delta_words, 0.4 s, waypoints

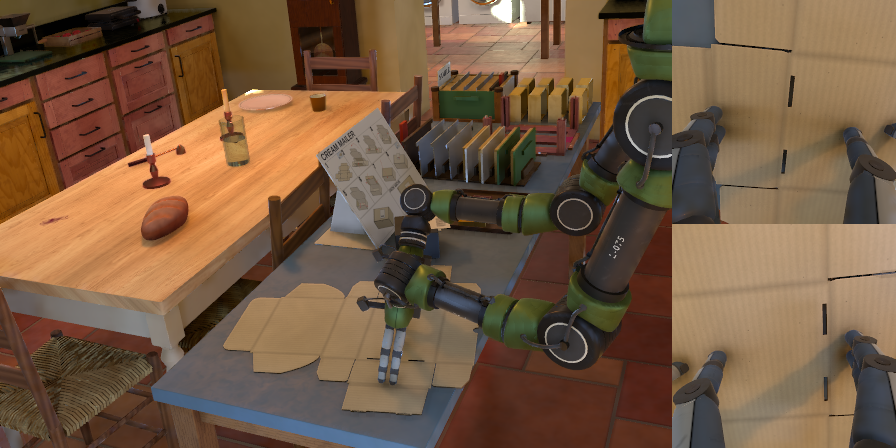R 59 899 1511, -17 98 5, 23 -1 97, 126, tips 0 -74 146, 12 74 147, -12 77 145. L 22 898 1314, -17 98 3, 23 1 97, 126, tips 0 76 145, 12 -74 147, -12 -73 147. Base. Camera 915, -4 41 91, 99 11 0

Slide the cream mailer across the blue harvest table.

R right 25 down 6 near 59 tipnear 1 cw 7t500499499m500493503 L right 1 down 7 near 55 tipaway 1 cw 6 tipright 1t500498501m500499500 B500500500
